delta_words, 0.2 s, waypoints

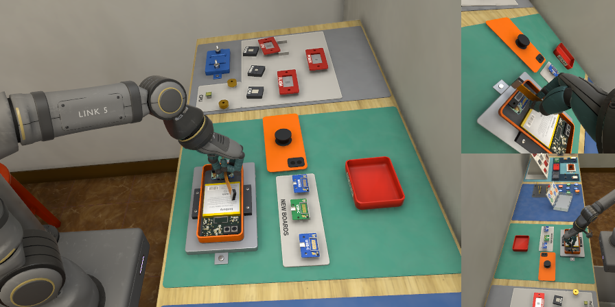R -91 571 522, -18 98 1, 98 18 -4, 0, tips 13 35 104, 15 41 105, 6 37 57. Camera 611, -10 70 71, 99 14 0

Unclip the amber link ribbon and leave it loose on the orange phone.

R left 2 up 6 near 2 ccw 1 tipleft 3t500503499i500496498m500501499
